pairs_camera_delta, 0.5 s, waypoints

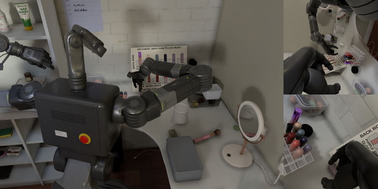R -24 -40 1317, 5 79 61, -51 -50 70, 19, tips 15 23 125, 15 71 126, 6 43 74, -10 41 66, -22 39 59. L -464 -134 1077, 26 34 91, -95 -8 30, 20, tips 15 -22 125, 16 -71 126, 6 -43 74, -10 -40 66, -21 -39 59. Base. Camera 862, -1 -82 -58

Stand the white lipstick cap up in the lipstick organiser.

R: position x=+199 y=+59 z=+39 rotation rx=-1.6 ry=+16.4 rz=+15.8 grip=-1 thumb thumb_x=+0 thumb_y=+0 thumb_z=+0 index index_x=+0 index_y=+0 index_z=+0 middle middle_x=+0 middle_y=+0 middle_z=+0 ring ring_x=+0 ring_y=+0 ring_z=+0 little little_x=+0 little_y=+0 little_z=+0 | L: position x=+1 y=+0 z=+0 rotation rx=+0.0 ry=+0.0 rz=+0.0 grip=+1 thumb thumb_x=+0 thumb_y=+0 thumb_z=+0 index index_x=+0 index_y=+0 index_z=+0 middle middle_x=+0 middle_y=+0 middle_z=+0 ring ring_x=+0 ring_y=+0 ring_z=-1 little little_x=+0 little_y=+0 little_z=+0 | base forward=+0 left=+0 turn_left=+0.0
